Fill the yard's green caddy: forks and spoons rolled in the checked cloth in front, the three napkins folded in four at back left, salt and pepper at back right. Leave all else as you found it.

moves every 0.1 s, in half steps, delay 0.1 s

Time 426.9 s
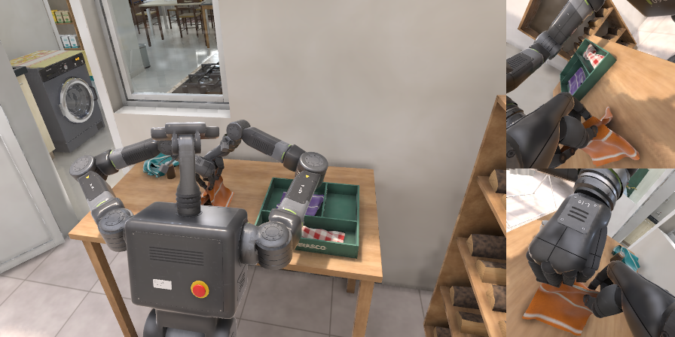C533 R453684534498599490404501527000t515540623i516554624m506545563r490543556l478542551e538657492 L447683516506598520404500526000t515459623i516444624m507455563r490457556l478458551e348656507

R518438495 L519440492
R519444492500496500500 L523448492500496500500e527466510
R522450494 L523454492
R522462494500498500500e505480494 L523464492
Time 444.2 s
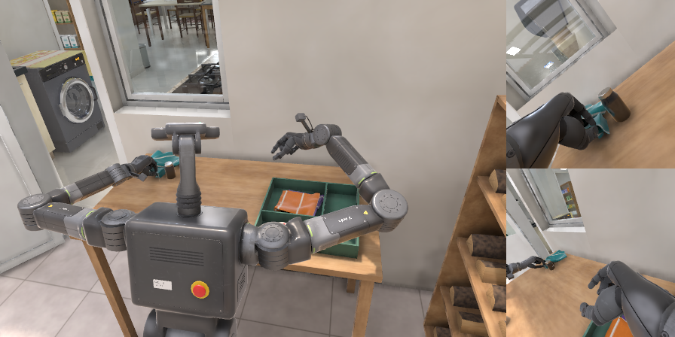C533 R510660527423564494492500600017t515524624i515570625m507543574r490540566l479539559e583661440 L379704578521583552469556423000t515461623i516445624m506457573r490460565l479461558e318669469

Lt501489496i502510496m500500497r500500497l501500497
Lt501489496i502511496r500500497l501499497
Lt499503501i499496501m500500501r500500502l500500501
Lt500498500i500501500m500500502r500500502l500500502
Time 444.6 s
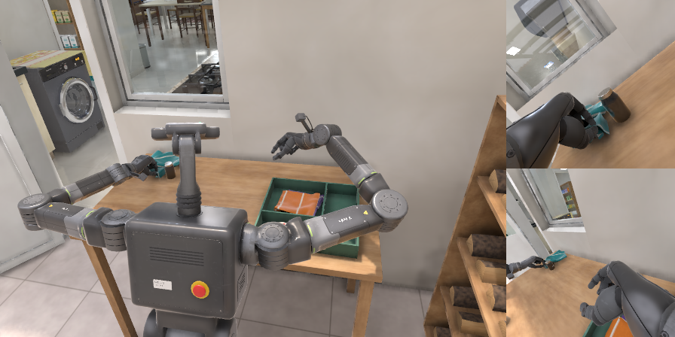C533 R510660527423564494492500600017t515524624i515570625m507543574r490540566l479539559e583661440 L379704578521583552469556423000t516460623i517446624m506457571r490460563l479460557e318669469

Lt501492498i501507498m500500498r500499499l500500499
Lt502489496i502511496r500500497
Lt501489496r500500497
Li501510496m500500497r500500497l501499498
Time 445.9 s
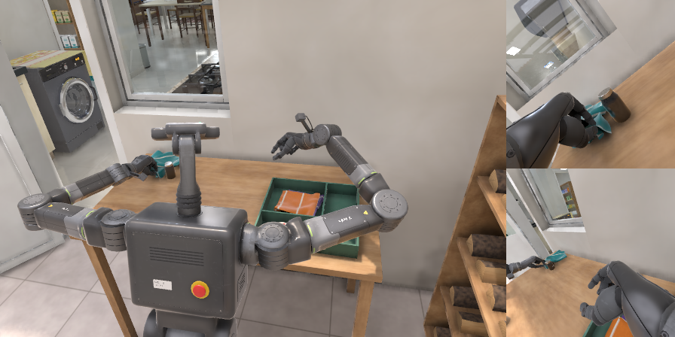C533 R510660527423564494492500600017t515524624i515570625m507543574r490540566l479539559e583661440 L379704578521583552469556423000t515459623i517447624m507455563r490458557l478459551e318669469

Lr500499499
Lr500499499
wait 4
L500496498
L496488498
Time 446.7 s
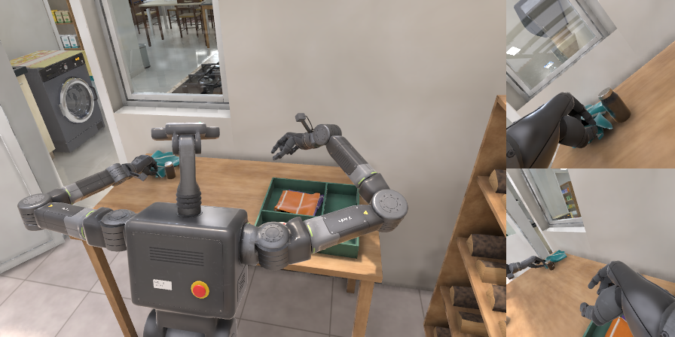C533 R510660527423564494492500600017t515524624i515570625m507543574r490540566l479539559e583661440 L379704578521583552469556423000t515459623i517447624m507455563r490458556l478459551e318669469

L492478497
L488468495498500500500
L488462495
L483458493496500500500
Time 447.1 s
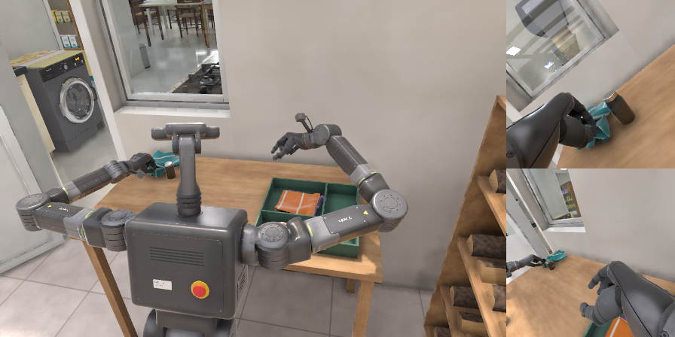C533 R510660527423564494492500600017t515524624i515570625m507543574r490540566l479539559e583661440 L377700577521583552469556423000t515458623i517447624m507455563r490458556l478458551e317668468

L483454493
L481448492496498502500
L483444489496500502500
L481438488496500502500
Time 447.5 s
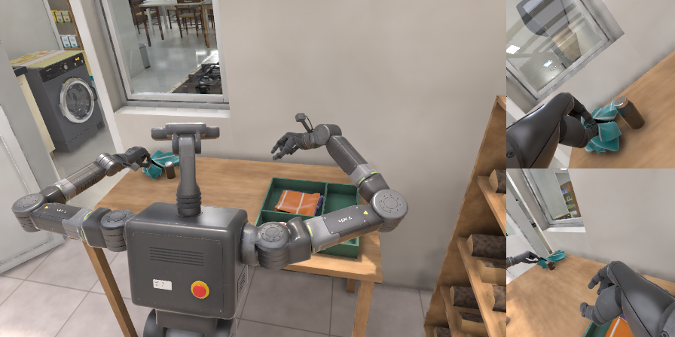C533 R510660527423564494492500600017t515524624i515570625m507543574r490540566l479539559e583661440 L373690576520585549469553421000t515458623i517447624m507455563r490458556l478459551e316667466

L481436484496500502500
L482430481496500502500
L482424481494500502500
L484420479r500499500
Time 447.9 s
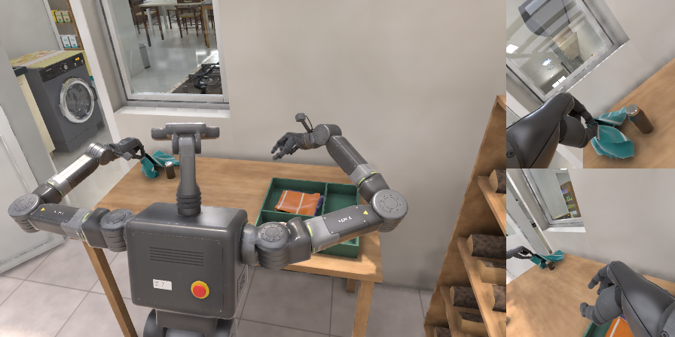C533 R510660527423564494492500600017t515524624i515570625m507543574r490540566l479539559e583661440 L369678573519586547468550420000t515458623i517447624m507455563r490458556l478458551e316666464

L486418477494500502500
L488416475494500502500
L490412473494500502500
L494408472494500502500e508482521
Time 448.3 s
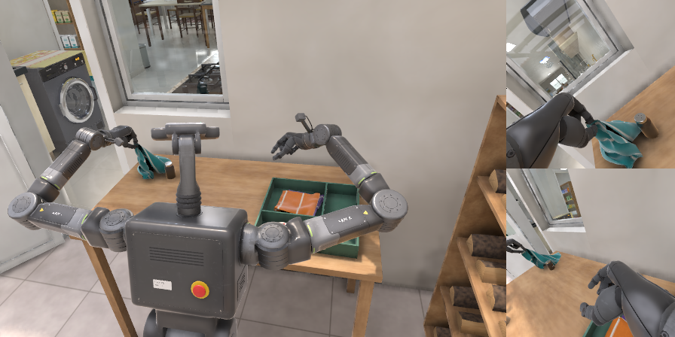C533 R510660527423564494492500600017t515524624i515570625m507543574r490540566l479539559e583661440 L367664569518588544468547418000t515458623i517447624m507455563r490457556l478458551e316665465

Re502496500 L497406470494500502500e510474525
L503402470494500502500
L505402469494500502500
L513400469492500503500
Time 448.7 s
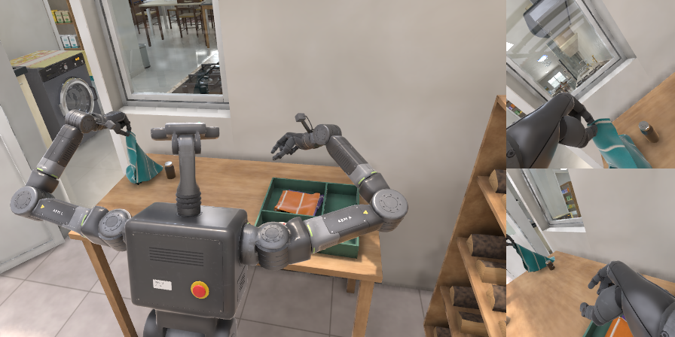C533 R510660527423564494492500600017t515524624i515570625m507543574r490540566l479539559e583660440 L367646564516590541467544416000t515458623i517447624m507455563r490457556l478458551e318661469

L519400468492500503500
L530400469492500503500
L538404473494500504500e538440545
L550416476494502504500e539438539
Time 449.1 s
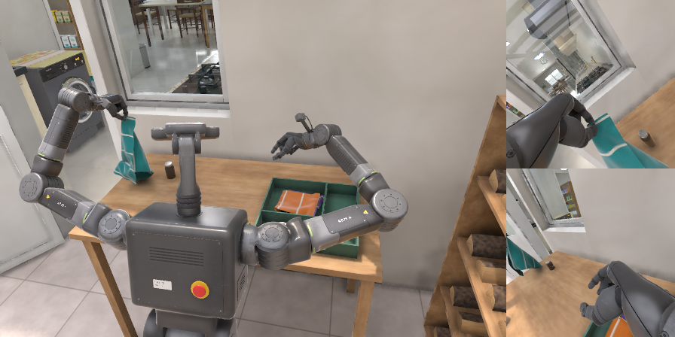C533 R510660527423564494492500600017t515524624i515570625m507543574r490540566l479539559e583660440 L372626558515592536466539414000t515458623i517447624m507455563r490457556l478458551e325650480

L558430475
L568444476496502502500
L574454476
L578462477496502500500
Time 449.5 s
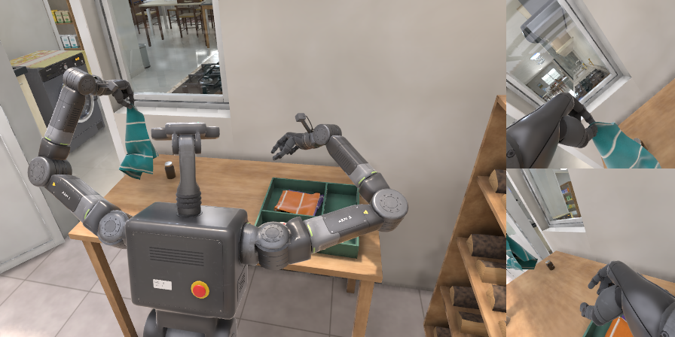C533 R510660527423564494492500600017t515524624i515570625m507543574r490540566l479539559e583660440 L382615554514593533464536414000t515458623i517447624m507455563r490457556l478458551e330642485

L582470477496504500500
L583476479e540462523
L581482481498502502500e538466519
L579486483498502502500e540466519
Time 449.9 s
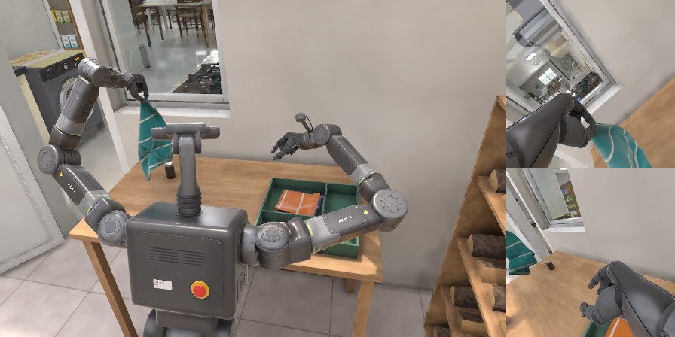C533 R511660527423564494492500600017t515524624i515570625m507543574r490540566l479539559e583660440 L400610550513594531463534414000t515458623i517447624m507455563r490457556l478458551e340632490

L579488483496504502500e542468519
L577492483
L575494486496502500500
L573494486498502500500
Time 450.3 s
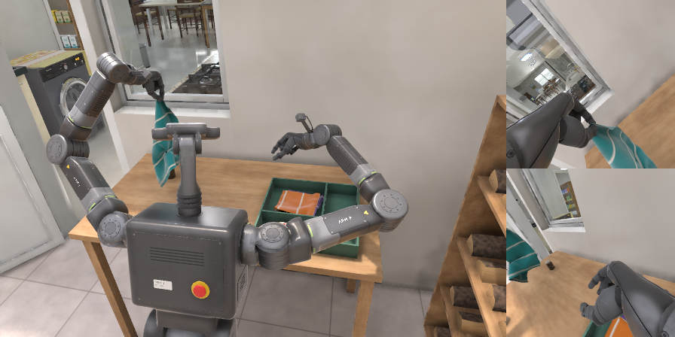C533 R511660527423564494492500600017t515524624i515570625m507543574r490540566l479539559e583660440 L413608547513595529461531413000t515458623i517447624m507455563r490457556l478458551e345628493

L567496488498502500500
L565498488498502500500
L563498489498502500500
L559498491498502500500e539478509
